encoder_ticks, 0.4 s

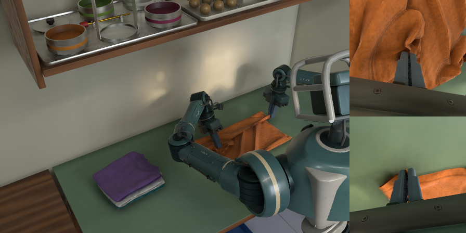R joints 87 31 -95 60 -81 80 -70, 592 -215 29, -2 14 -99, -99 -14 0, 4. L joints 78 21 -82 61 -77 96 -40, 508 97 30, -37 -22 -90, -91 -12 40, 2. Torso joints 313. Base. Camera -565 680 1075, 75 -28 -59, -38 -93 -4
3039,2400,962,2731,1125,2955,1252,4,2939,2284,1118,2743,1167,3145,1597,2,313,0,0,2048

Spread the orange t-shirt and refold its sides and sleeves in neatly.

3029,2317,960,2572,1161,3045,1181,6,2938,2337,1113,2867,1115,3072,1644,0,313,0,0,2048
